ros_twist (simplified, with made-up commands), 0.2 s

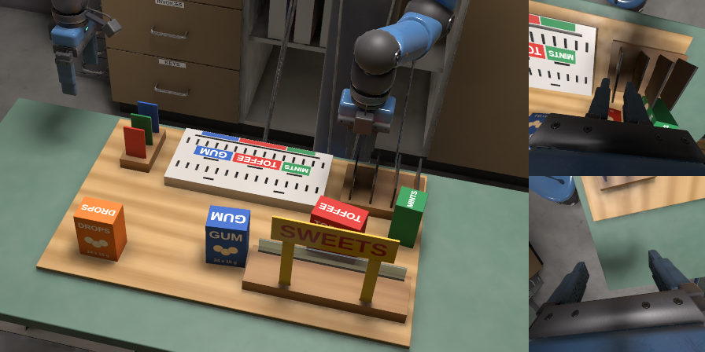R 541 -339 154, 0 0 -100, 96 28 0, 94. L 422 218 124, 1 0 -100, -28 96 0, 24. Base. Camera 1453 537 1078, -64 -32 -70, -49 87 5

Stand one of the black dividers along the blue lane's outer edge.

right_twist: {linear: {x: 0.000, y: 0.000, z: 0.000}, angular: {x: 0.00, y: 0.00, z: 0.00}}
right_gripper: {position: 0.094}
left_twist: {linear: {x: 0.000, y: 0.000, z: 0.000}, angular: {x: 0.00, y: 0.00, z: 0.00}}
left_gripper: {position: 0.024}
cmd_vel: {linear: {x: 0.000, y: 0.000}, angular: {z: 0.00}}
